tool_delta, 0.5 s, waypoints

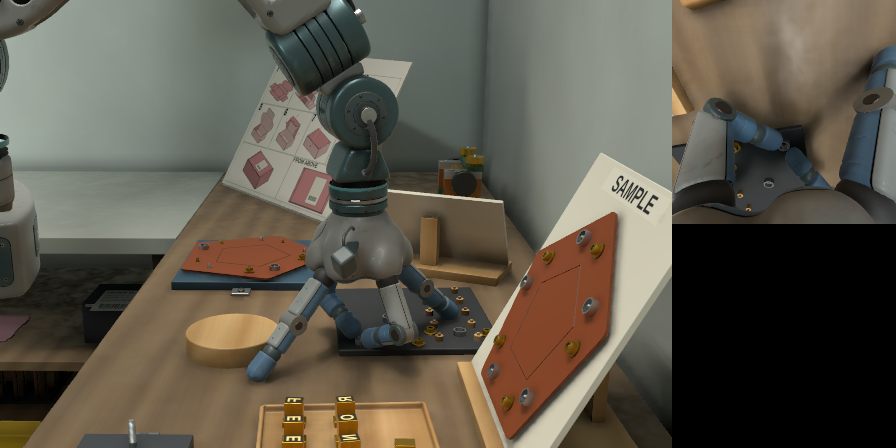R 27 361 827, 3 100 2, -58 0 82, 13, tips 0 -16 127, 126 0 136, 0 16 127, -126 0 136. Base. Camera 358, 0 26 97, 100 0 0

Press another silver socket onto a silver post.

R500500502500500500493t500503499i496500503m500496500r503500503 B500500500
